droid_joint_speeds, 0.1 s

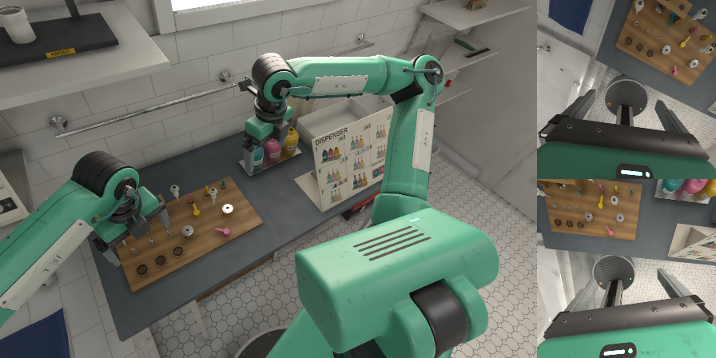R joints 139 53 -108 117 -55 97 -119, 437 -246 433, 0 0 -100, 0 -100 0, 110. L joints 110 31 -86 108 -69 98 -101, 496 87 369, 0 0 -100, 0 -100 0, 110. Torso joints 599. Base. Camera 137 163 957, 36 -52 -78, -76 -65 8

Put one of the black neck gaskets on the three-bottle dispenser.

[-0.01, 0.01, -0.01, -0.01, -0.01, 0.00, -0.02, 0.00, 0.00, -0.02, -0.01, -0.02, 0.00, 0.00, -0.01, 0.00, 0.000, 0.019, 0.138, 0.39]
